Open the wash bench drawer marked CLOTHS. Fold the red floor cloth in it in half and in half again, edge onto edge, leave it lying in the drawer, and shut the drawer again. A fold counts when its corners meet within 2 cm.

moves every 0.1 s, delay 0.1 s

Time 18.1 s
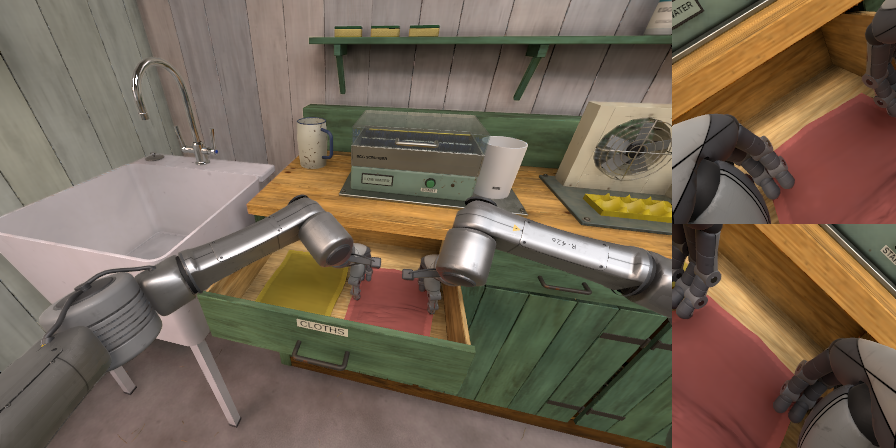C533 R552627366506600499511500599050t513518634i525583635m506584635r489585631e628575308 L515627376514599497466501406050t513482634i525417635m507416636r488416631e422580311

R502516504 L501517505
R500514502 L500514502501500500500
R499512500500500500500 L499512500e504511497
R499506499 L500506499
R500503499t500501500 L499504499
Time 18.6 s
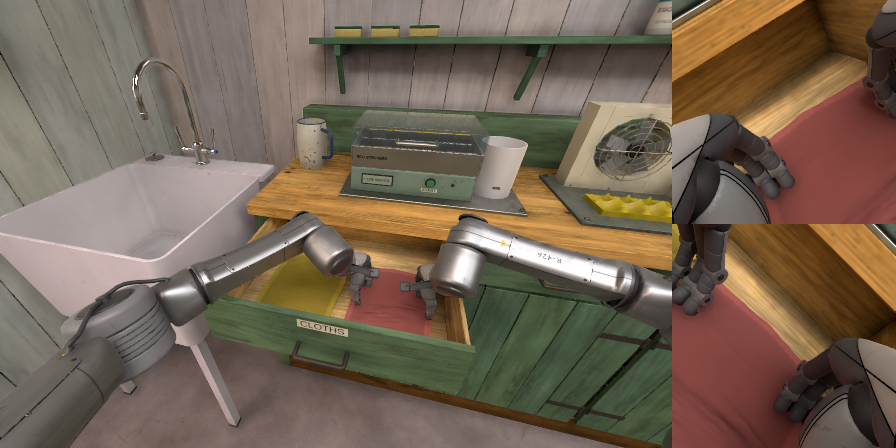C533 R553636369507600501510499600050t513517634i525583635m506584635r489585631e627579307 L516636380514599497465502406050t513483634i525417635m507417635r488416631e425585311

hold
hold
Rt500502500i500499500m500499500r500498500 L500503499t500498500i500501500m500501500r500502500
Rt501505500i500496500m500496500r500495500 Lt501495500i500504500m500505500r500505500
Rr500495500 L499502499r500505500
Ri500495500m500496500r500495500 Li500504500m500505500r500505500
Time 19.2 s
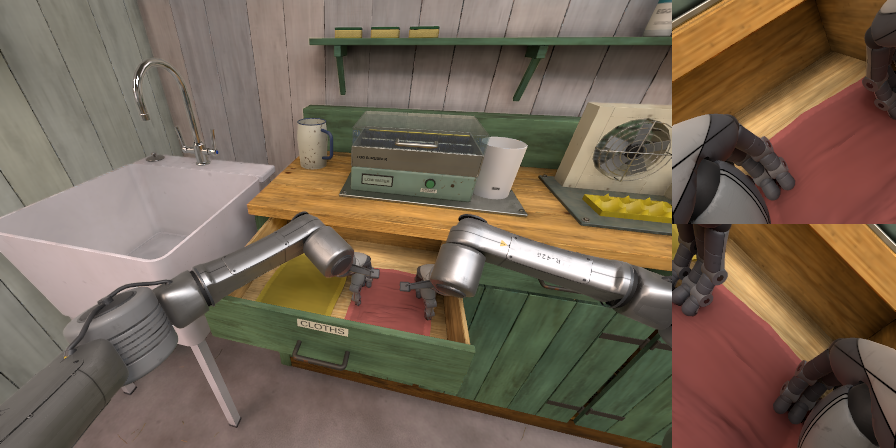C533 R553636370507600500510499600048t513518634i524582635m506582635r489581631e627580308 L516636381514599497465502406046t513482634i525419635m507419635r489419631e426585311

Ri500496500m500496500r500495500 Lt501496500i500504500m500504500r500505500
Rt501505500i500496500m500496500r500495500 Lt501496500i500504500m500504500r500505500
Ri500496500m500496500r500495500 Lt501496500i500504500m500504500r500505500
Rt501505500i500496500m500496500r500495500 Lt501495500i500504500m500504500r500505500
Rt501506500i500495500m500496500r500495500 Lt501495500i500504500m500504500r500505500
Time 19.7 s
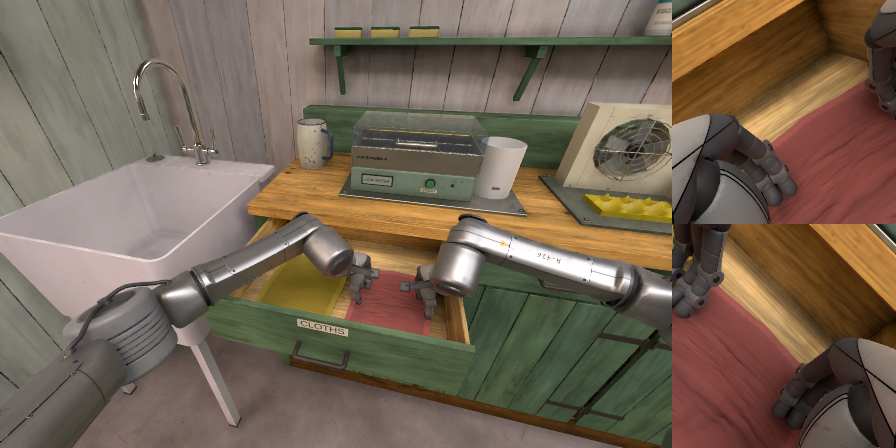C533 R553636370507600500509499600041t513519634i524576635m506576635r489573631e627579308 L516636380514599497465502406037t514478634i525425635m507425635r489427631e426585311

Ri500495500m500496500r500495500 Lt501495500i500504500m500504500r500505500
Rt501507500i500495500m500496500r500495500 Lt501495500i500504500m500504501r500506500
Rt501507500i500495500m500496500r500495500 Lt501495500i500504500m500504501r500506500
Rt501507500i500495500m500496500r500495500 Lt501494500i500504500m500504500r500506500
Rt501508500i500495500m500496501r500495500 Lt501494500i500504500m500505500r500506500
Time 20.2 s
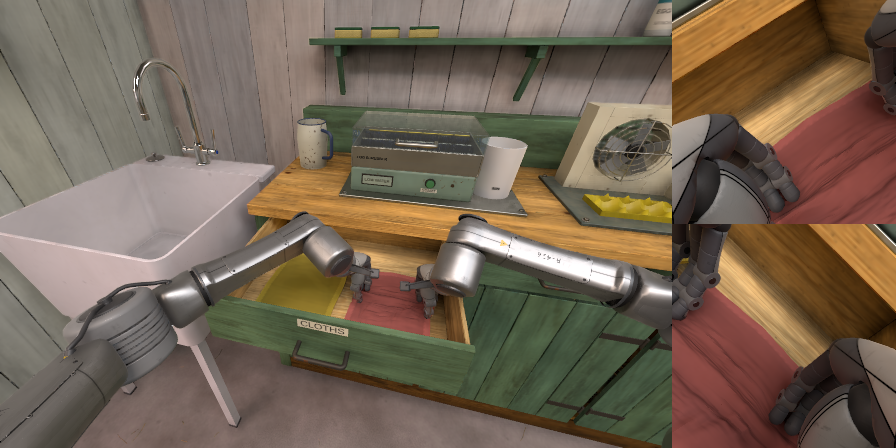C533 R553636370507600500509499600032t514522635i525570636m506570635r489565631e627579308 L516636381514599497465502406025t515473634i525432635m507431635r489435632e426585311

Rt501508500i500495500m500496501r500495500 Lt501494500i500505500m500505500r500506500
Rt501504499i500494500m500495500r500495500 Lt501494500i500505500m499505500r500506500
Ri500494499m500494499r500494500 Lt501494500i500505500m499505500r500506499
Ri500494499m500494499r500494500 Lt501494500i500505500m500504500r500506499
Ri500495500m500495500r500494500 Lt501494500i500505500m500504500r500505500
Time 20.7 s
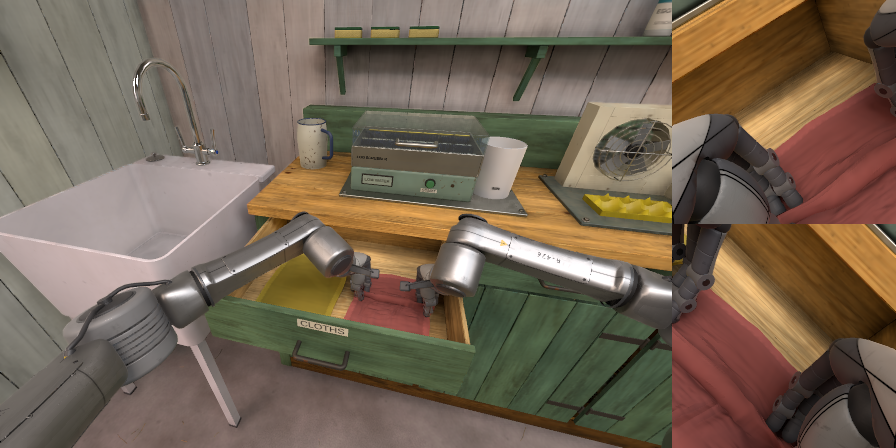C533 R553636370507600500510499600021t514525634i525562635m506562635r489557632e627579308 L516636380514599497465503406010t516465635i525439635m506439635r489445631e426585311

Ri500496500m500496500 Lt501494500i500505500m500504501
Ri500495500m500495500 Lt501493500i500506500m500504501
Ri500495500m500495500 L499503499t501492499i500506499m500505500
Ri500495500m500495500 Lt501493498i499504499m500502499
Ri500495499m500495500 Lt502488497i498506498m500504499
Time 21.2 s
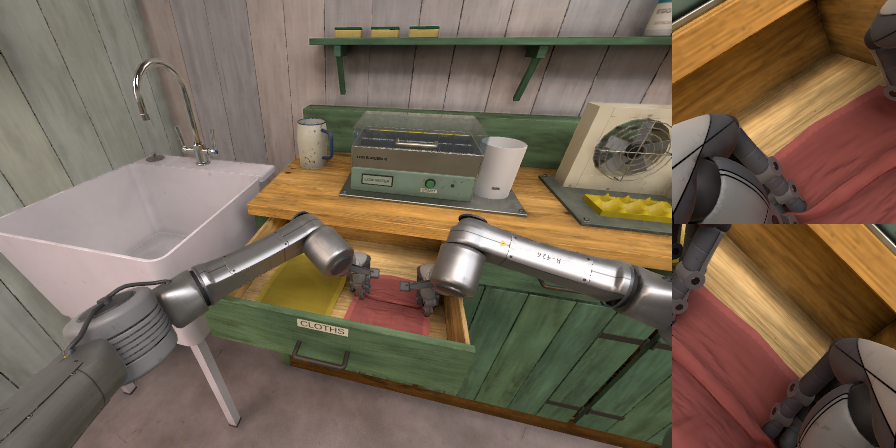C533 R553636370507600501510499600013t515526634i525555636m506555636r489552632e627579308 L516636381514599498465503406002t516462636i526444636m507443636r489448632e426585311

Rt501509499i499497499m500499499 Lt502483495i498508497m499505498
Rt502514498i499495498m500498498 Lt502482495i498509497
R500499499t502517497i498494498m500497498e500505499 L499499499t502483495
R500493499t501515497 L498494499t502483495m500505498
R500484500t501514497i498495498m499496498 L499485500t502483495
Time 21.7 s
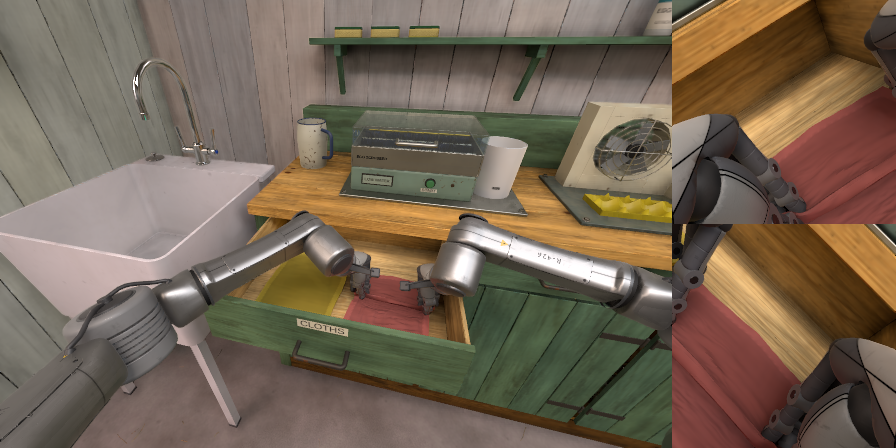C533 R553635370507600500510499600005t515532634i525551635m507554635r489552632e627580307 L516635380514599497465502406001t517461636i525445636m506443636r489449632e426585311

R500475501t501513497m499495498 L499475501t502483495i498509497m500505498
R501470505t501513497i499493497 L500470505t502483495
R502467511500499500500t501513497 L501468510t502483494
R503466517t501513497i498492497 L502466516500499500500t502482494
R503464522500499500500t501512497 L502464521t502483494
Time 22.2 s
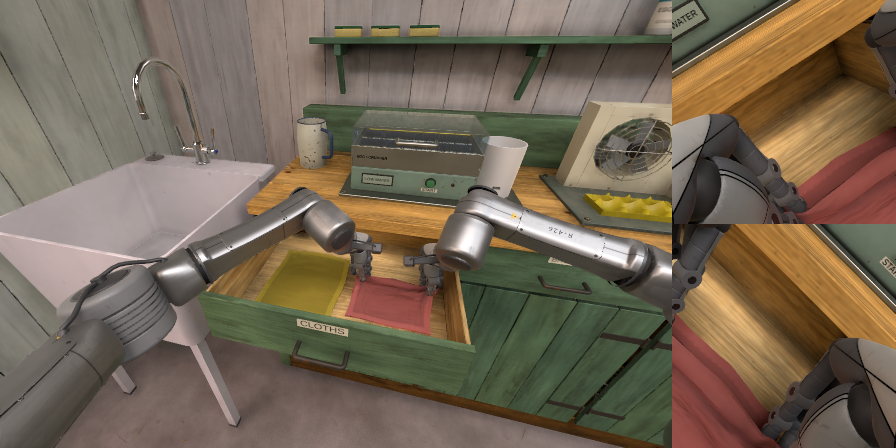C533 R554621373507600500509499600004t516533634i526553635m506554636r489552632e627573309 L516621384514599497466502406000t517461636i526445636m507443636r489449632e427577313

R502464523t501513497m500494498 L502465521t502482494
R502467520t501513497 L501468519501499500500t502482495
R502475514501499500500t501514497 L501476514t502482495
R501484509t501514496m499494497 L501484508t502482494
R501492504t501514496 L500491503t502482494i497510496m500506497
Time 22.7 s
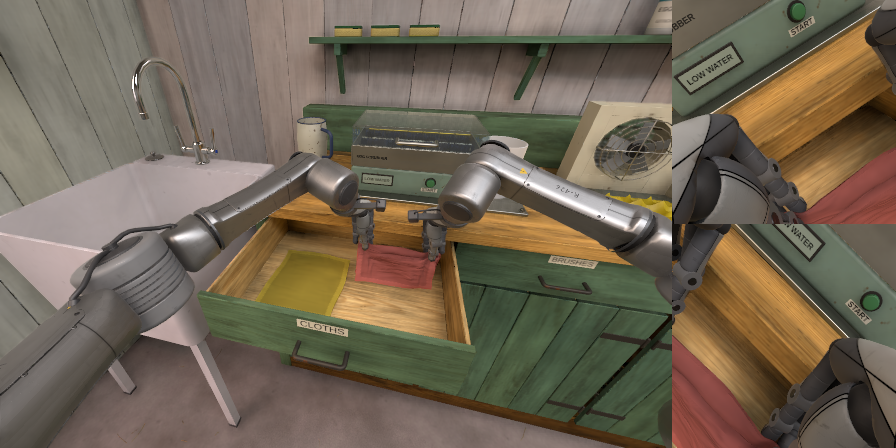C533 R555605384507600500507499600004t516533635i525552635m507553637r489552632e625566313 L518605394514599497467502406000t517460636i526445636m507443636r489449632e435565316

R500497501t501514496 Lt502482494
Rt501514496 Lt502483494
Rt501514496 Lt502483494
Rt501514496 L499499499t502483494
Rt501514496 Lt502483494
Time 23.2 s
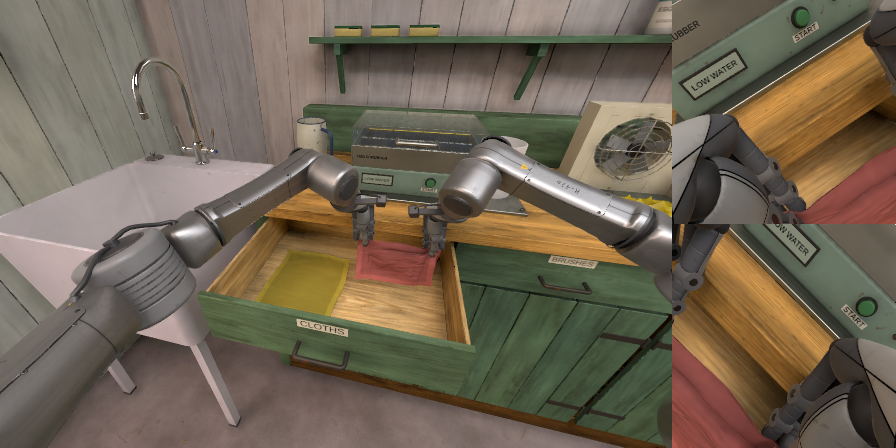C533 R555604385507600501507499600004t516533635i525552635m507553636r489552632e624565314 L518604395514599498467503406000t517460636i525444636m507444636r489449632e435564316

Rt501514496 Lt502483495
Rt501514496 Lt502483495
Rt501514496 Lt502482495
Rt501514496 Lt502483494
Rt501514496 Lt502483494
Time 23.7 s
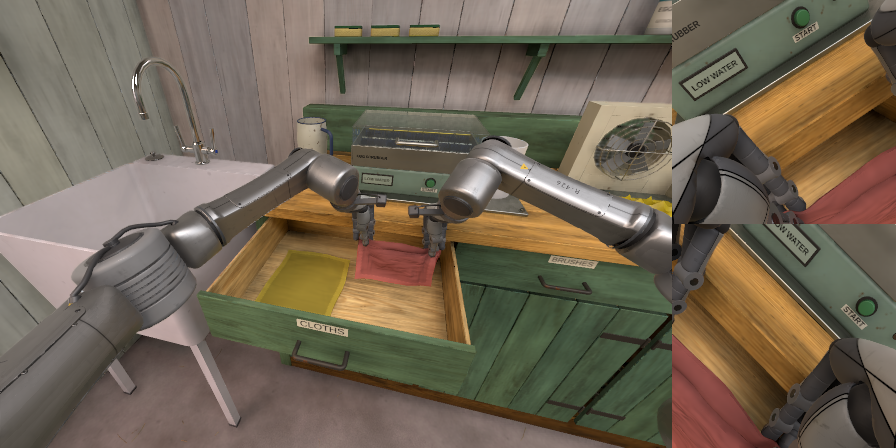C533 R555604385507600501507499600004t516533635i525552635m507553636r489552632e624565314 L518604395514599498467503406000t517460636i525444636m507443636r489449632e436564316

Rt501514496 Lt502483494
Rt501514496 Lt502483494
Rt501514496 Lt502483494
Rt501514496 Lt502483495
Rt501514496 Lt502483495
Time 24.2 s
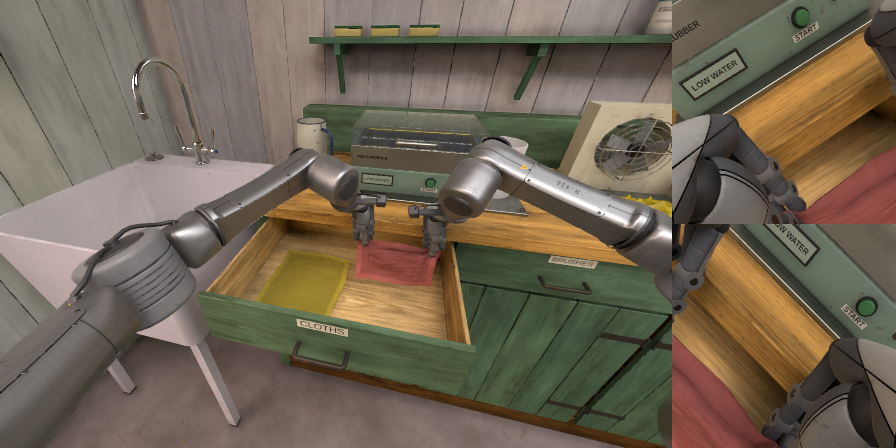C533 R555604385507600501507499600004t516533635i525552635m507553636r489552632e624565314 L518604395514599498467503406000t517460635i525444636m507444636r489449632e436564316

Rt501514496 Lt502483495
Rt501514496 Lt502483494
Rt501514496 Lt502483494
Rt501514496 Lt502483494
Rt501514496 Lt502483495
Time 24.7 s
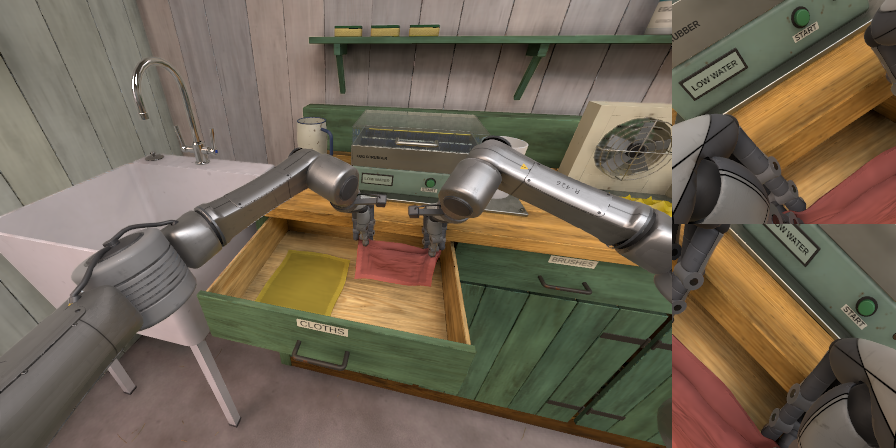C533 R555604385507600501507499600004t516533635i525552635m507553636r489552632e624565314 L518604395514599498467503406000t517460635i525444636m507443636r489449632e436564316

Rt501514496 Lt502483495
R499501497t501514496 L498502497t502483495
R498507493t501514496 L498507494t502483494e499509499
R497514489t501514496 L497513489t502483494e495515498
R496519484t501514496e501512496 L495520483t502483494
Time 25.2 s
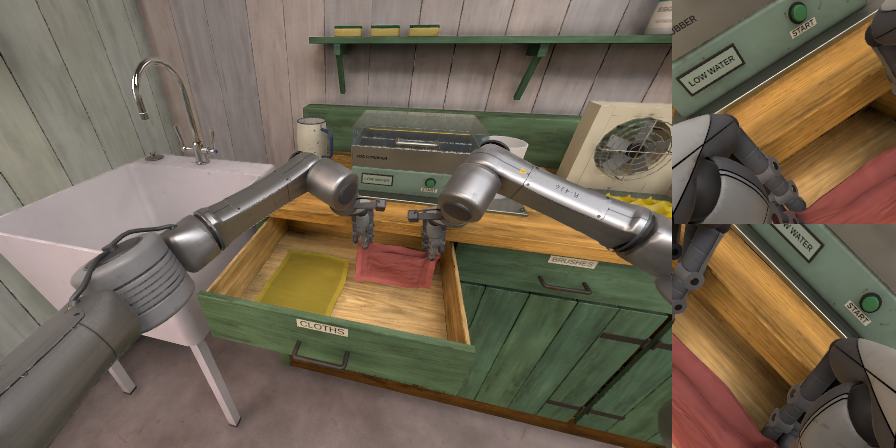C533 R555607383507600501507499600004t516533635i525552635m507553636r489552632e625566313 L517607393514599498467503406000t517460636i525444636m507443636r489449632e435565316

R495522479t501514496e501514495 L494522479t502483495
R494522477t501514496 L494521477t502483495
R494520477t501514496 L494520477t502483495
R494520477t501514496 L494520477t502483494
R494519477t501514496 L493520477499500500500t502483494
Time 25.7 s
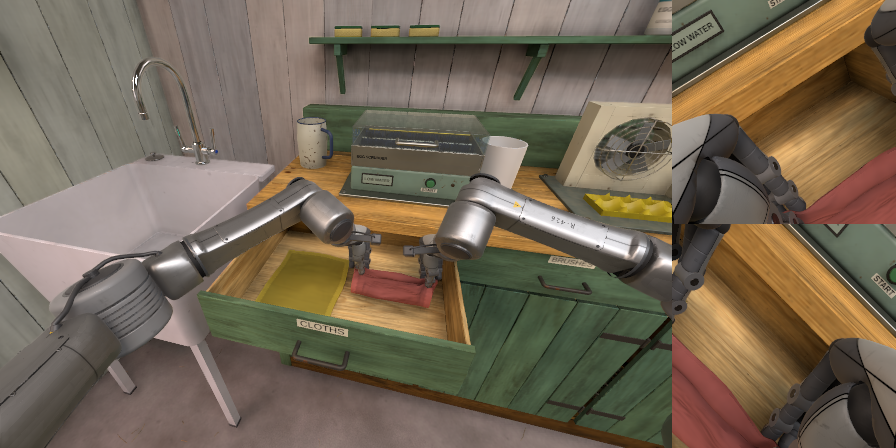C533 R552619373507600501507498600004t516533635i525552635m507553636r489552632e627571310 L515619382514599498467503406000t517460636i525444636m507443636r489449632e425575313

R494519477t501514496 L493520476t502483494
R494519476t501514496 L493519476t502483495
R494518476t501514496 L494517476t502483495
R495514477t501514496 L494514477t502483495
R495511478t501514496 L495511479t502483494
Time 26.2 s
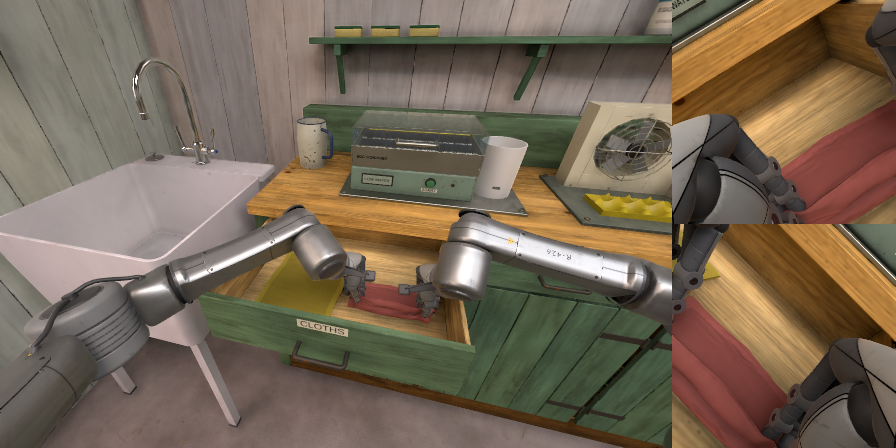C533 R549630360507600501507498600004t516533635i525552635m507553636r489552632e627577308 L511630370514599498467503406000t517460636i525444636m507443636r489449632e417582310

R495508481t501514496 L495509481t502483494e492511494
R496506484t501514496 L495506484t502483494
R497503489t501512497i499495498m500497498r500502500 L497503489t502486495i499508497m499503498r500498500
R498500494t500503498i501510502m500508499r500512501 L498500494t500498498i500496500m500493500r500492500
Rt499493499i500521501m500518499r500525502 Lt498512499i500483501m500481501r500479502
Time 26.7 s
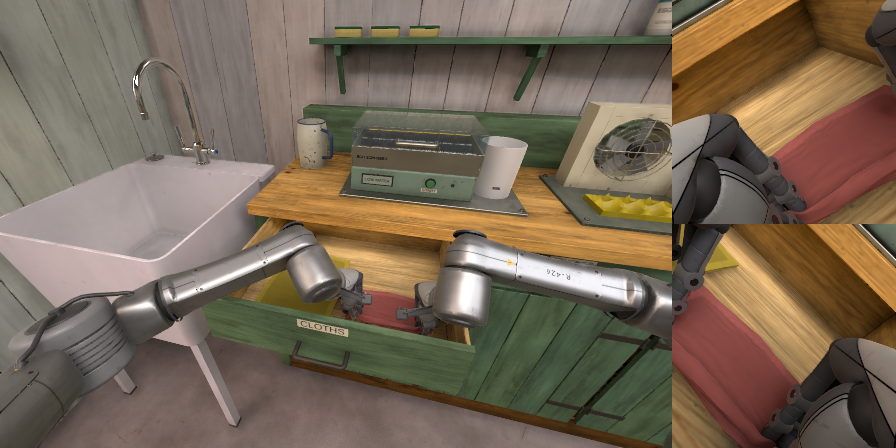C533 R547634352507600501507498600004t516533635i525552635m507554636r489553632e627580307 L509634362514599498467503406001t517460635i526444636m507443636r489447632e412586307

Rt498490500i500523500m500521500r500527501 Lt497517499i500481500m500484500r500477501
Rt498489501i499518498m500514500r500515499 Lt497516499i499482499m499486499r500485499
Rt499495501m500509500r500504498 Lt499508500i499491499r500491498
Rt500499500i500504500 Lm500496500
hold
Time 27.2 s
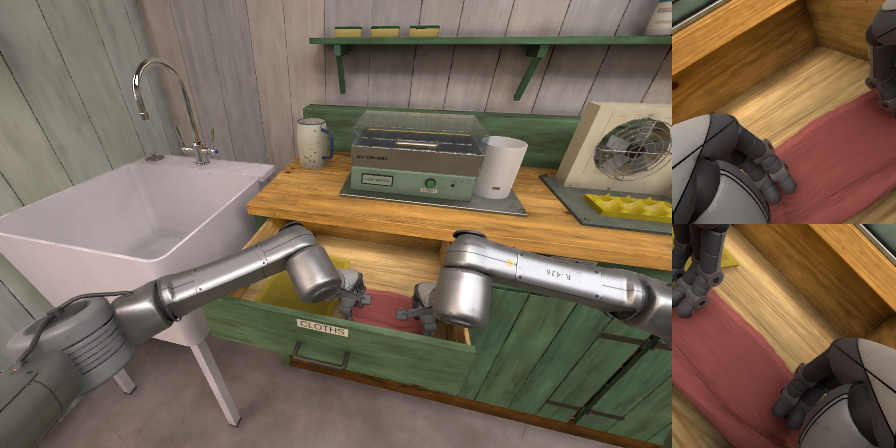C533 R547634352507600501507499600040t514522635i524578635m507578636r489579632e627580307 L509634362514599497467502406040t514478634i525422636m506422635r489422631e412586307

hold
Lt500499500
hold
R499498498 L499498498
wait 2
L500498499
hold
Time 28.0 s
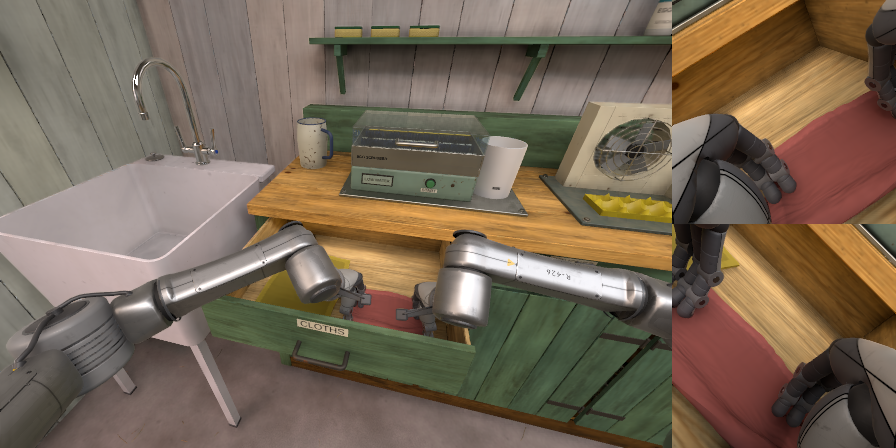C533 R547633352507600501507499600040t514523634i525579636m507579636r489579631e627580307 L509633362514599497467502406040t514477634i525421636m507421635r489421631e412586307

hold
R500492499t500497500i500502500m500502500r500503500 L499496499
R499485499500501499500t499495500i500505500m500505500r500505500 L499492499
R497483500500505500500t499495500 L497486499
R495484502500510500500 L494481500
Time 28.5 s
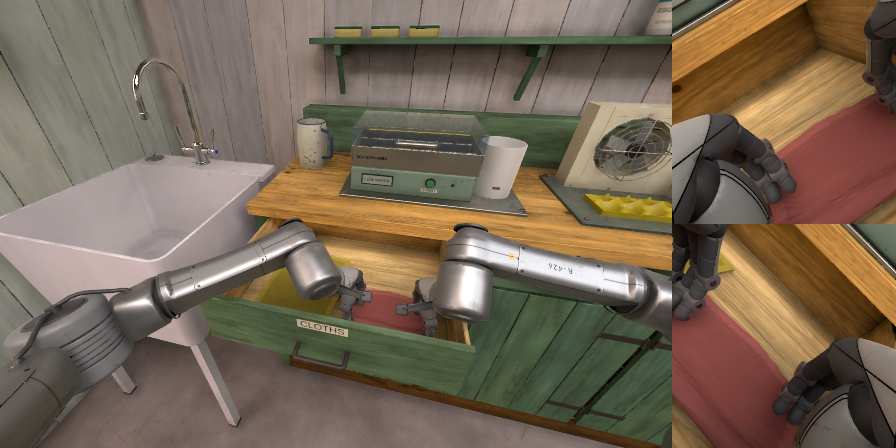C533 R547629352507600501509499600047t514520634i525582636m507583636r489583631e627578308 L509631362514599497467502406040t514477634i525421636m507421635r489421631e411585308

R493488504500514500500 L487478502
R491494504500517500500e478506523 L479478504t500497500i500503500m500502500r500501500
R491496504501518500500e478499524 L473478503501500500500t501494500i500506500m500505500r500505500
R492496505501518500500e478496523 L471477500503500499500i500506500m500505500
R492496505501518500500e478495522 L471476495505501499500t501495500i500506500m500505500r500505500
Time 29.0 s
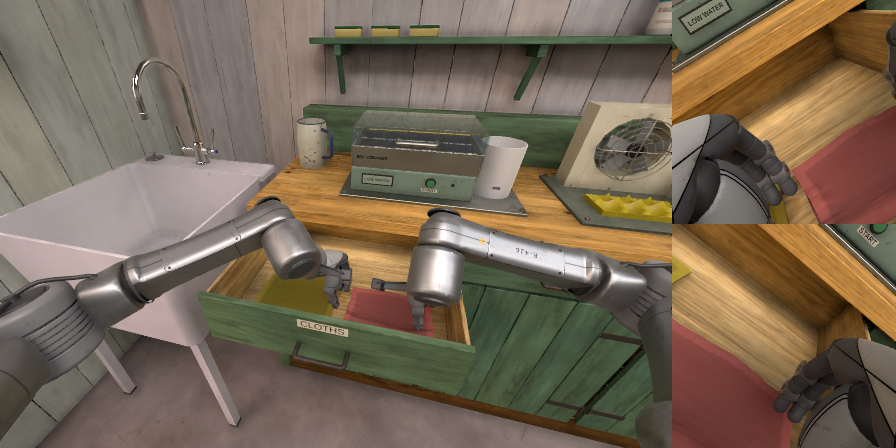C533 R543625354506600500537498593050t513518634i525584636m507584636r489584631e618580318 L499619363514599499467504406032t515473634i525426636m507425636r489424631e404578307

R492496505500517500500e478487522 L471476490506501499500t501496500i500506500m500505500r500504500
R492496505500517500500e479475523 L471476487507501498500t501496500i500506500m500505500r500504500
R492496504501518500500e479469523 L471477486508502498500t501496500i500506500m500506500r500504500
R492495504501518500500e479469521 L472478487508502498500t501496500i500506500m500506500r500504500
R492495505500518501500e478472518 L474479487508501498500t501496500i500506500m500506500r500504500
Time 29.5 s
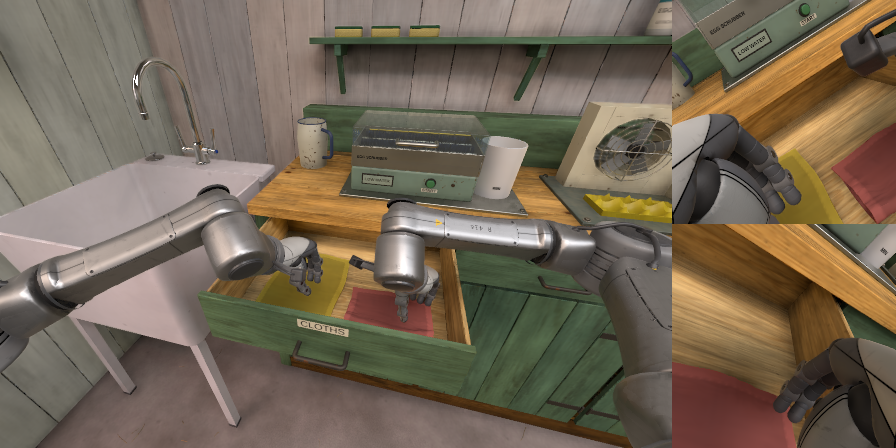C533 R539624358505600499566497575050t513518634i525584636m507584636r489584631e606570330 L484607359518598512465518408016t516466634i525435636m507433636r489430631e387574299

R493496505500518501500e479477515 L477482488507501498500t501496500i500507500m500506500r500504500
R493495505501517500500e478479514 L482485490505501499500t501496500i500507500m500506500r500504500
R492495505501517500500e478483512 L488489493503501499500t501496500m500506499r500505500
R492495505500518500500e479487510 L493494496502500499500t501496500i500503499m500505499r500505500e494501493
R493496505500518501500e480489510 L497496498t501496500m500503500r500505500
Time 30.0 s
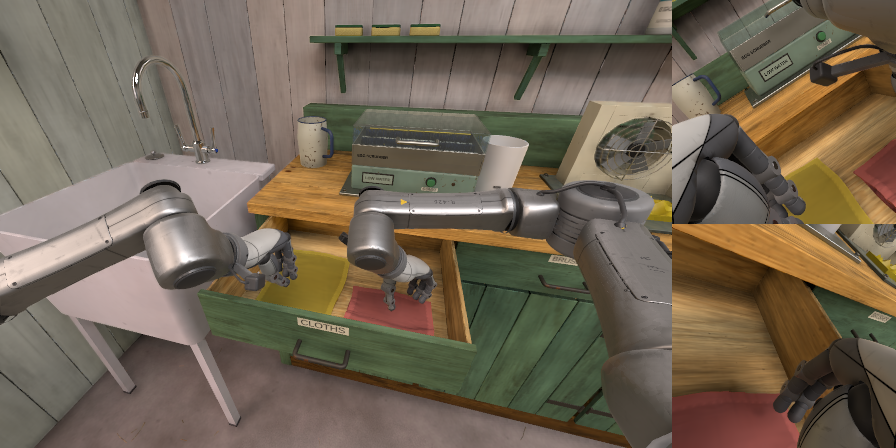C533 R536622361503600499588498548050t513518634i525584636m507584636r489584631e595558338 L474599355521595522465528411000t517460634i525444636m507443635r489437631e374572290

R493498505501517501500e482493508 L499500498t501496500r500505500
R493496505501517501500e482492507 Lt501495500r500505500
R492496504500517500500e482494507 Lt500497499i499503499m500501499
R492495504500518500500e483492506 Lt501493497i499506498m500503499
R492496505501518501500e485491505 Lt501494497i499505498
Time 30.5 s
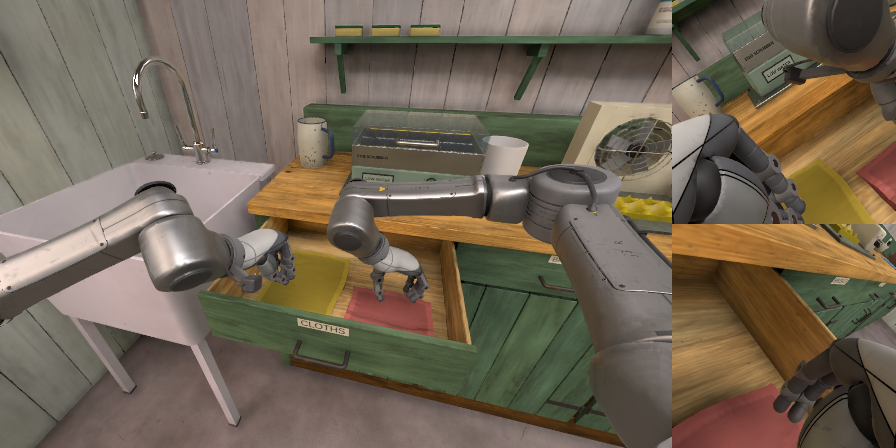C533 R531620364502600498599498516050t513518634i525584636m507584636r489584631e586552342 L473598354521595523465529411000t517456634i525445636m507445635r489444631e374572289

R493497505501517501500e486492504 Lt500496499i499503499m500501500
R493496504500517501500e485490504 Lt500497499i499502499
R493496504500516501500e485493504
R494496504501514500500e488494503 Lt500496499
R496497502501510500500e490494502 Lt500496499
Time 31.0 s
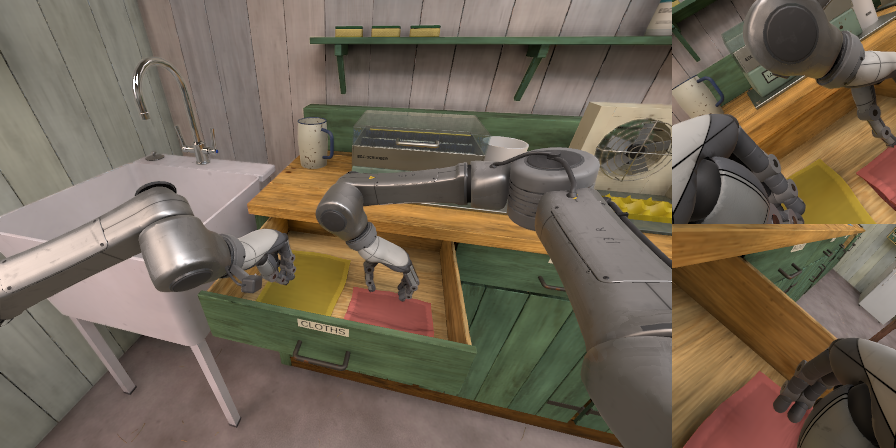C533 R528619367500600499599500484050t513518634i525584636m507584636r489584631e578547344 L473598354521595523465529411000t517456634i525445635m507446635r489445631e374572289

R498498501500506500500e494495501 Lt500496499
R499498500500503501500 Lt500496499
R499499499
R500500499500500500500
R500499499
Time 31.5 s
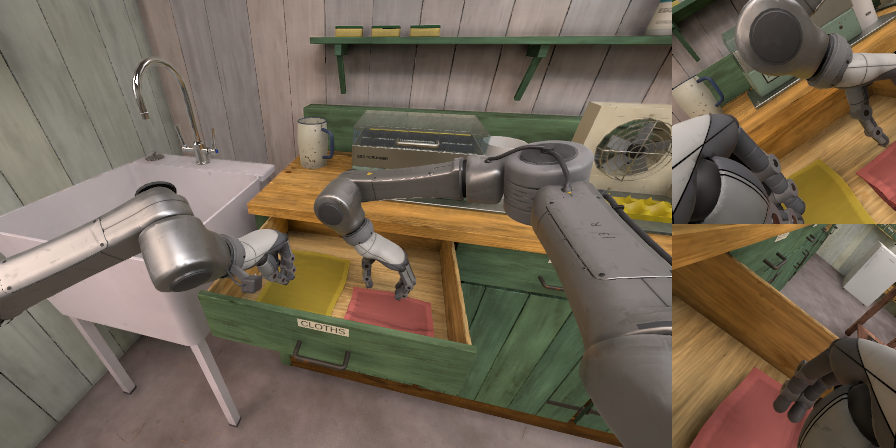C533 R526618368500600500597500475050t513518634i525584636m507584636r489584631e576544345 L474598354521595523465529411000t517456634i525445635m507446635r489445631e374572289

R500499499
R501502498e499498500 L499499495502501500500
R504506497500501500500e498496500 L497500491504501499500
R507512495500502500500e499497500 L493501485508501498500
R510517494500502500500e500499500 L491502478511501497500
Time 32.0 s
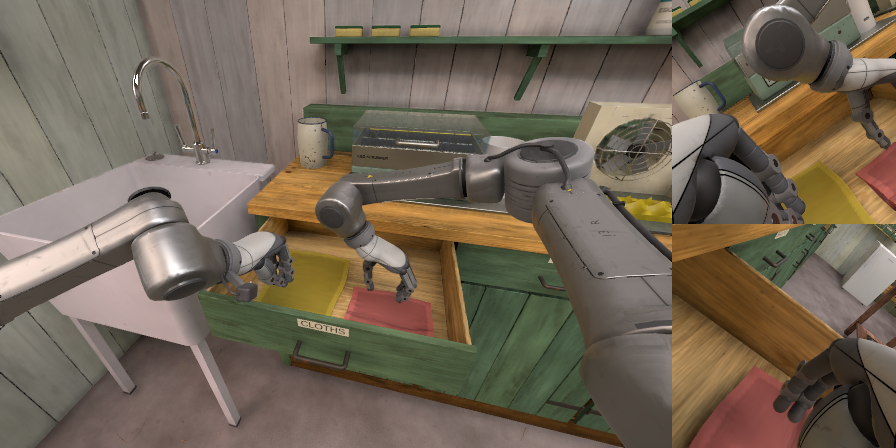C533 R528620367500600500597500474050t513518634i525584636m507584636r489584631e575543345 L473598352522594527464533413000t517456634i525445635m507446635r489445631e372573287

R510519494500502500500e500499500 L489503472513502497500
R508518495500502500500e501503500 L488504469515503496500
R506515496 L488505469516503496500
R504513497 L489508470516502496500e485538453
R503512498 L491521473514502496500e495559444
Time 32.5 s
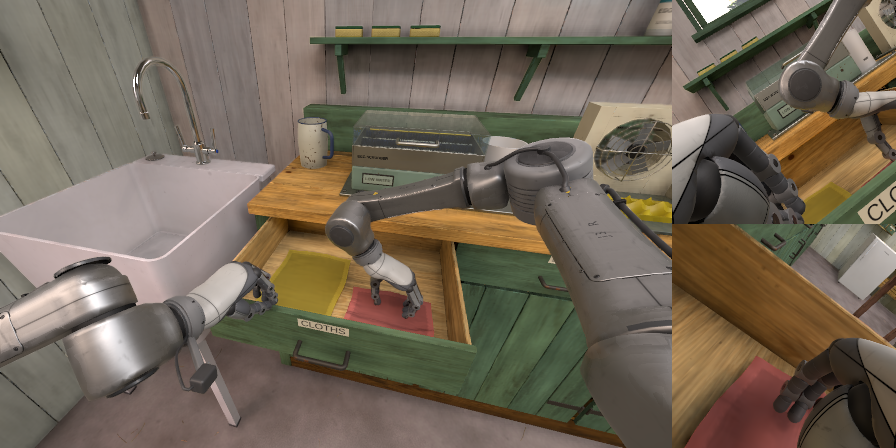C533 R532630365500600499596500471050t513518634i525584636m507584636r489584631e577544345 L467600338530582550464558427000t517456634i525445635m507446635r489445631e361583269

R501512499501501500500 L492534479512502497500e506570437
R501510499 L495540488508501498500e514562444
R501507499500500500500 L498539495505501499500e518549457
R501504499 L500529498e515532472
L500518499501500499500e510518484
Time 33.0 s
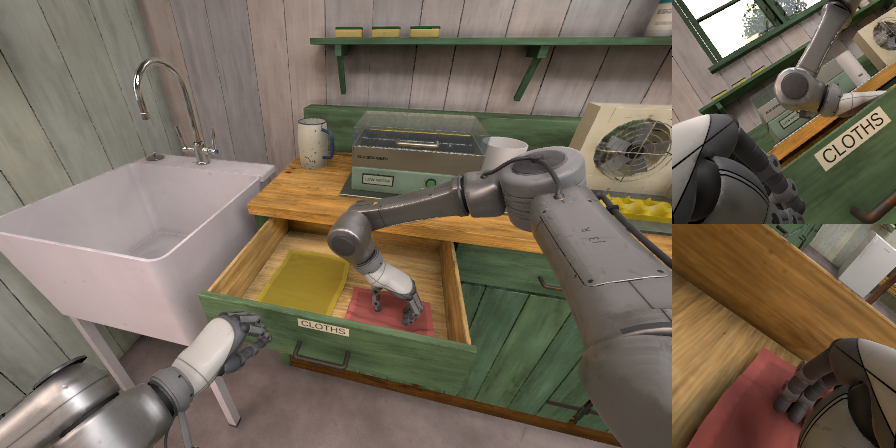C533 R533635365500600500596500471050t513517634i525583635m507584635r489584631e577547345 L464618331535571561465570438000t517456634i525445635m507446635r489445631e364614241

Rm499500500
L501502500
hold
Rt500501500
R500503499
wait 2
Ri501501500 L501500500
hold
L501499500
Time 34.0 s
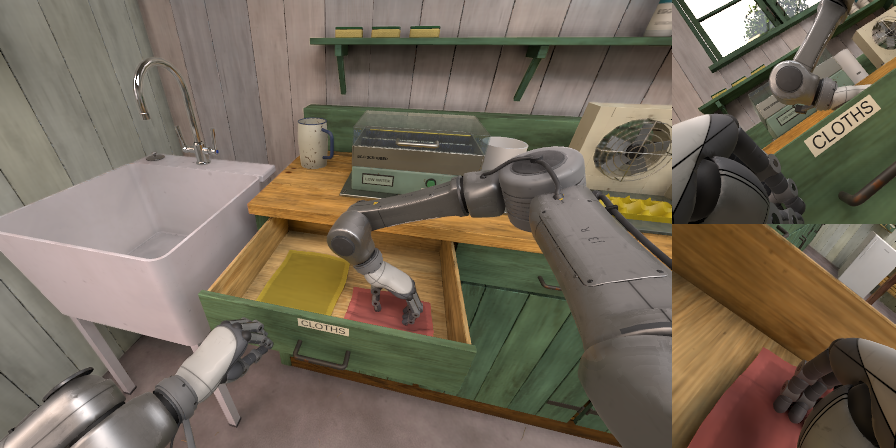C533 R533635365500600500596500471050t513517634i525583635m506584635r489584631e576547345 L464621331535571561465571438000t517456634i525445635m507446635r489445631e366619236

Rt500502499
hold
Rt501504500i500497500m500497500r500496500
Ri500495500m500495500r500495500
Rr500495500
Rt501504500i500495500m500496500r500495500
Rt501504500i500495500m500496500r500495500
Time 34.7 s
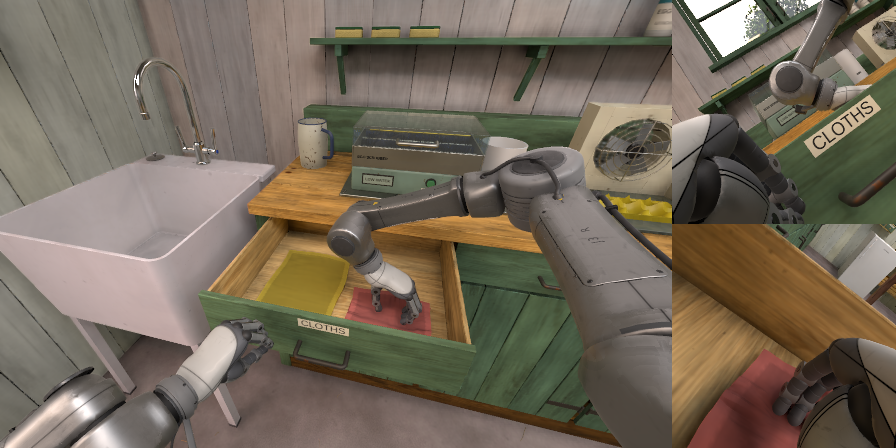C533 R533635365500600500596500471045t513519634i525580635m507580635r489579631e576547345 L464621331535571561465571438000t517456634i525445635m507446635r489445631e367619237

Rt501504500m500496500r500495500
Rt501505500i500495500m500496500r500495500
Ri500495500m500496500r500495500
Rt501505500i500495500m500496500r500495500
Rt501505500i500495500m500496501r500494500
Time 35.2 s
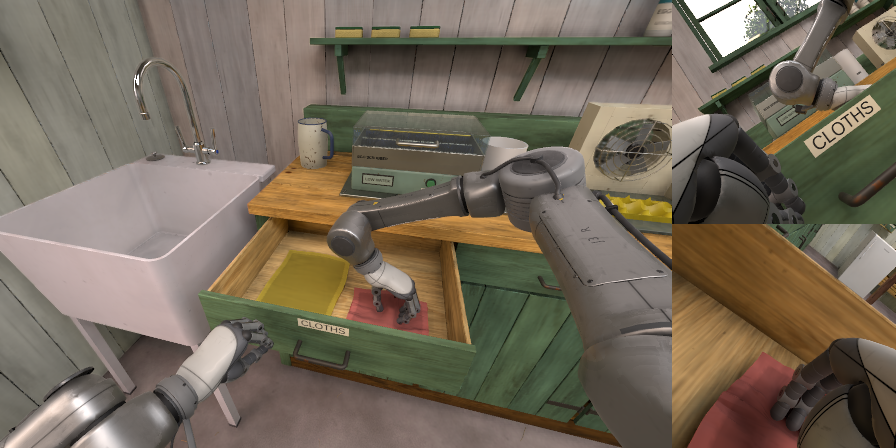C533 R533635365500600500596500471036t514523634i525574635m507574635r489571632e576547345 L464621331535571561465571438000t517456634i525445635m507446635r489445631e367619237

Rt501505500i500495500m500496501r500494500
Rt501506500i500495500m500496500r500494500
Rt501506500i500495500m500495500r500494500
Rt501506500i500495500m500495500r500494500
Rt501507500i500494500m500495500r500494500
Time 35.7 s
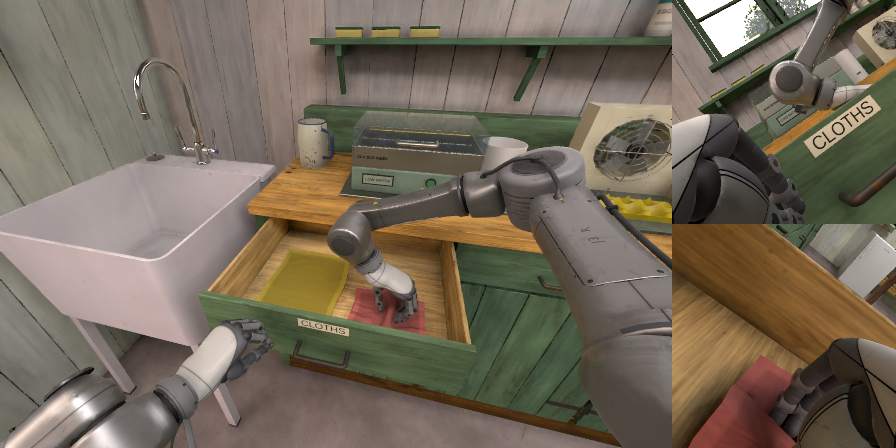C533 R533635365500600500596500471024t515528635i525567636m507568635r489562632e576547345 L464621331535571561465571438000t517456634i525445635m507446635r489445631e367619237

Rt501507500i500494500m500495500r500494499
Rt501507500i500494500m500495501r500494499
Rt501508499i500494499m500495500r500494500
Rt501509499i500494500m500495500
Rt501503499i500494500m500494500
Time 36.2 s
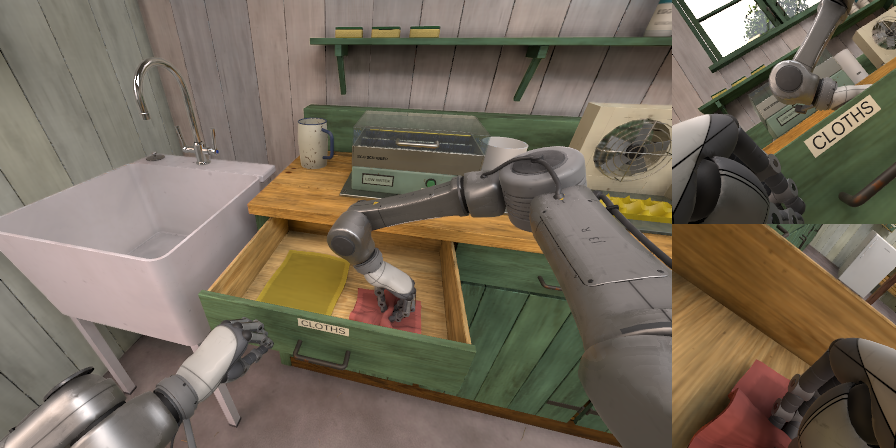C533 R533635365500600500596500471011t516533635i525559636m507560635r489553632e577547345 L464621331535571561465571438000t517456634i525445635m507446635r489445631e367619237

Ri500494499
Ri500493498m500493499r500499499
Rt501508499i499496499m499498499
Rt502513497i498495498m499498498
Rt502518496i498493497m499497498
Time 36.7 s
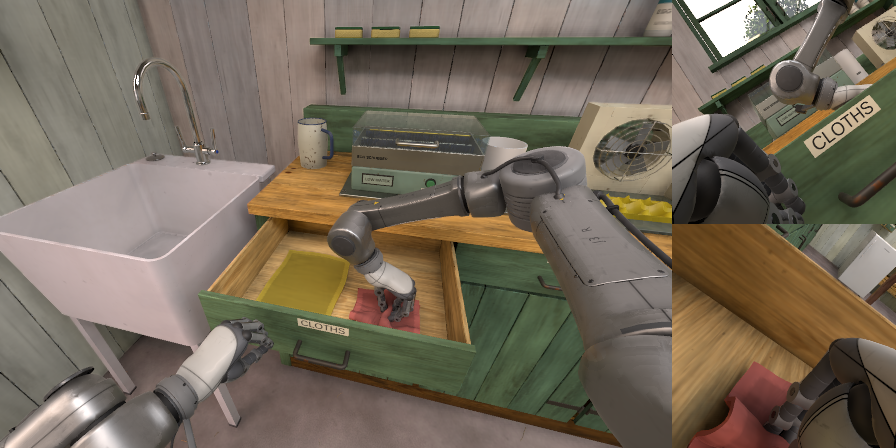C533 R533635365500600500596500471008t515532635i525554636m507556636r489552631e577547345 L464621332535571561465571438000t517456634i525445635m507446635r489445631e366619237

Rt502518495i498492497m500496498
Rt502518495
Rt502518495
Rt502518495
Rt502518495
Rt502518495
Rt502518495
Rt502518495
R500500500t502518495
R500494500t502518495 Lt501497499
R502485499t502518495
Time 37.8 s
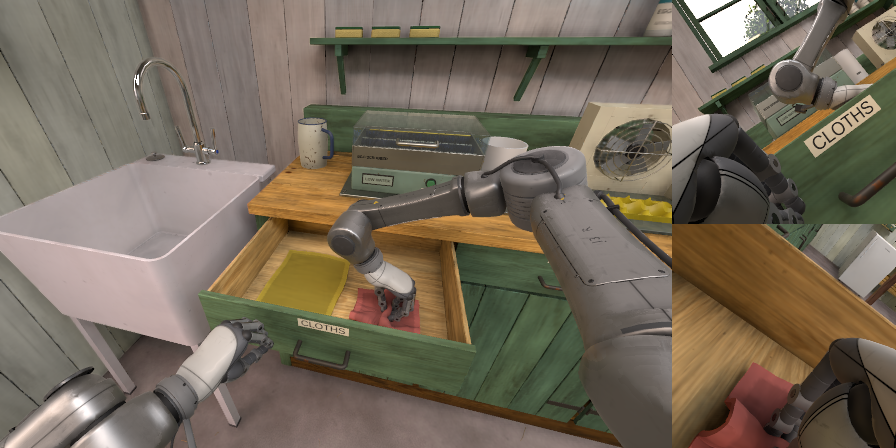C533 R533635365500600500596500471006t515533635i525553635m507556635r489552631e577547345 L464621331535571561465571438000t517456634i525445635m507446635r489445631e367619236

R503476498500500499500t502518495
R507469497499499497500t502518495e499473497
R512464496498498495500t502518495e496462495
R516461495498498494500t502518495e496457492
R519463495498498493500t502518495e496458490
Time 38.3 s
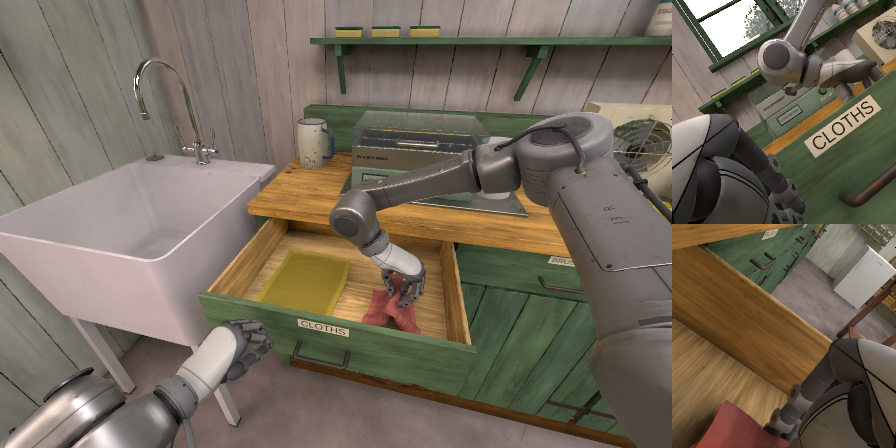C533 R537620364505600498596495473006t516533635i525554635m507556635r489552631e578535343 L464621331535571561465571438000t517456634i525445635m507446635r489445631e367619236

R517469495498498493500t502518495e494465491
R512478496499499495500t502518495e495478494
R507488498499499497500t502517495e497490497
R503495499t502517495
Rt502517495
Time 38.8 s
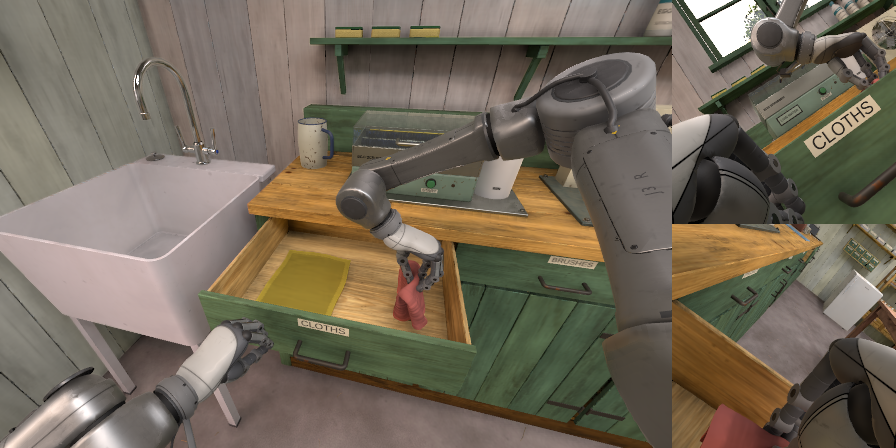C533 R544608362513599496596486476006t516533635i525554636m507557636r489552631e577519339 L464621331535571561465571438000t517456634i525445635m507446635r489445631e367619236

Rt502517495
Rt502517495
Rt502517495
Rt502517495
R501500500t502517495
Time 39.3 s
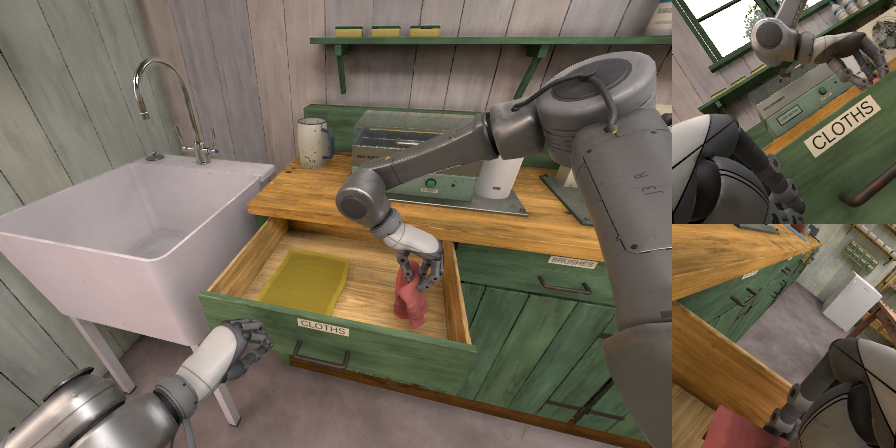C533 R544608362514599496596486476006t516533635i525554636m507557636r489552631e577519338 L464621331535571561465571438000t517456634i525445635m507446635r489445631e366619236

Rt502517495
Rt502517495
Rt502517495
Rt502517495
Rt502517495
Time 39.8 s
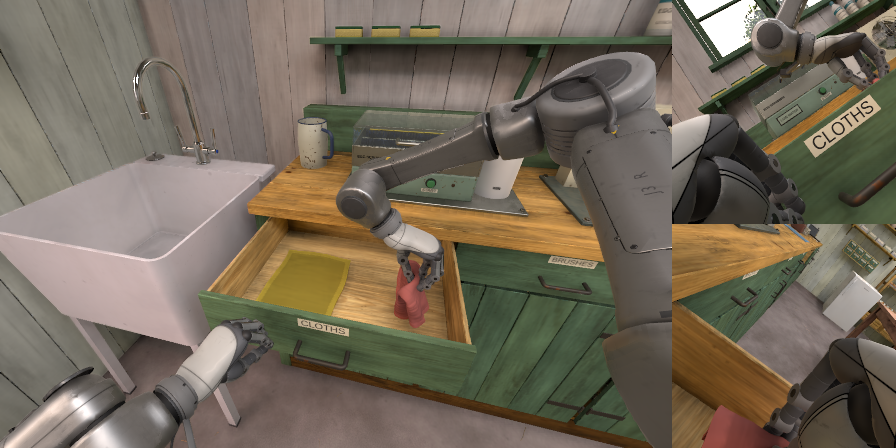C533 R544608362514599496596486476006t516533635i525554636m507557636r489552631e577519339 L464621331535571561465571438000t517456634i525445635m507446635r489445631e366619236

R500499499t502517495
Rt502517495
Rt502517495
Rt502517495
R500500498t502517495
